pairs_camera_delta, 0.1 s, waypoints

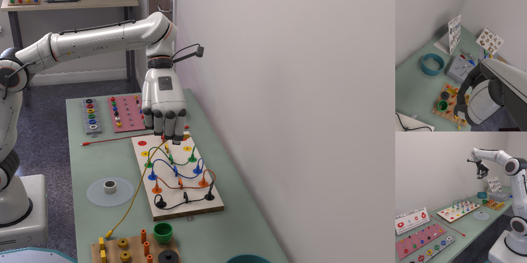R -66 25 1233, -3 85 53, 19 52 -83, 0, tips 25 57 155, 27 74 157, 9 64 89, -14 60 80, -31 59 72. Base. Camera 1002, 4 -85 -53

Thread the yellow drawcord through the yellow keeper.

position x=-40 y=-32 z=-30 rotation rx=+0.0 ry=-0.4 rz=+0.5 thumb thumb_x=+0 thumb_y=+10 thumb_z=-5 index index_x=+1 index_y=-9 index_z=-5 middle middle_x=+0 middle_y=+0 middle_z=+0 ring ring_x=+0 ring_y=+1 ring_z=-1 little little_x=+1 little_y=-1 little_z=+0 | base forward=+1 left=-1 turn_left=+0.0
